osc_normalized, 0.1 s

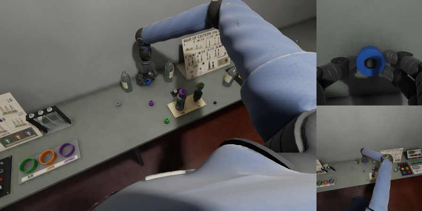R 875 -230 42, 1 0 -100, 9 100 0, 40, tips 0 -32 176, 15 32 178, -15 30 178. Base. Head -21 57. Camera 126 -31 891, 51 -19 -84, -36 -93 0

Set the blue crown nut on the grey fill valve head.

[-0.004, 0.000, 0.048, 0.000, 0.000, 0.000, 0.67, 0.000, 0.000, 0.000, 0.000, 0.000, 0.000, 0.000, 0.000, 0.000, 0.000, 0.000, 0.000, 0.000, 0.000]
